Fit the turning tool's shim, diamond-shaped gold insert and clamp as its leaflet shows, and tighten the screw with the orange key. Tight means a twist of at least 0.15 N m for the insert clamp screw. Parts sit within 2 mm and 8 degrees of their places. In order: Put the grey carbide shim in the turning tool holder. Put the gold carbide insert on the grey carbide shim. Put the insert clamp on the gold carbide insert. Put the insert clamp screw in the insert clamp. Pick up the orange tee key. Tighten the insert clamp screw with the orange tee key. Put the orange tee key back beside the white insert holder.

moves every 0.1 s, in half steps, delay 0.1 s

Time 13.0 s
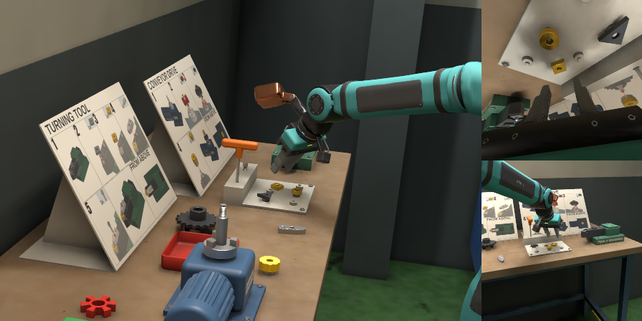C517 R538644718461582541427500431038

R494536506
R497524503
R499514502
hold
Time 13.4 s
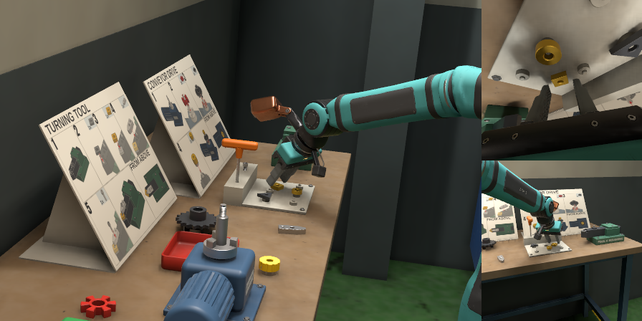C517 R536652720461582542427500431038

hold
R501498498
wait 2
R501496498500500500462
hold
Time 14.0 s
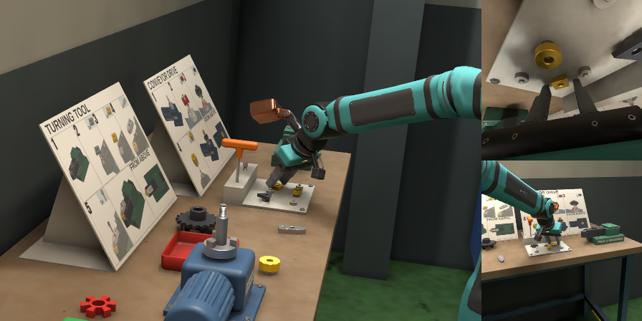C517 R536653720461582542427500431038

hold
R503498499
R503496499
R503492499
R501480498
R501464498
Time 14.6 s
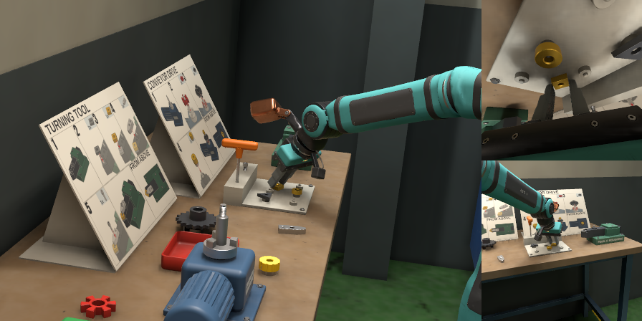C517 R536652720461582542427500431025

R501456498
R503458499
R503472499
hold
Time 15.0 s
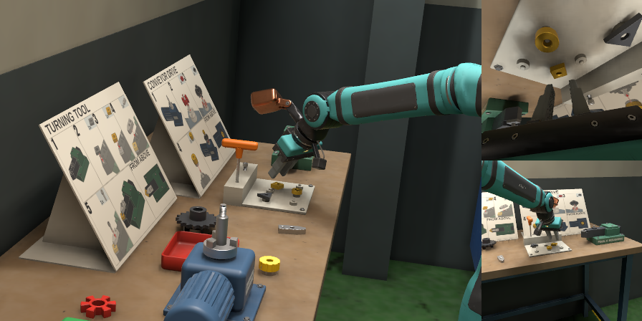C517 R536646720461582542427500431020

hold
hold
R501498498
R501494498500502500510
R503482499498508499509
